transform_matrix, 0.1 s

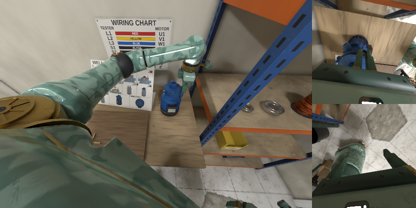R 258 -288 -13, 0 -1 -100, -12 -99 1, 110. L 548 172 215, 0 0 -100, -88 -48 0, 10. Base. Head 36 50. Camera 120 45 593, 52 38 -77, 59 -81 0
right matrix: 0.993 -0.119 -0.002 0.258 -0.119 -0.993 -0.008 -0.288 -0.002 0.008 -1.000 -0.013; gripper: 0.110
left matrix: 0.484 -0.875 -0.004 0.548 -0.875 -0.484 -0.003 0.172 0.001 0.005 -1.000 0.215; gripper: 0.010
base: 0.000 0.000 0.000
head: 0.630 0.873

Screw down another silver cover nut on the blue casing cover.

right matrix: 0.993 -0.119 -0.002 0.258 -0.119 -0.993 -0.008 -0.288 -0.001 0.008 -1.000 -0.013
left matrix: 0.007 -1.000 -0.005 0.546 -1.000 -0.007 -0.001 0.171 0.001 0.005 -1.000 0.214; gripper: 0.000
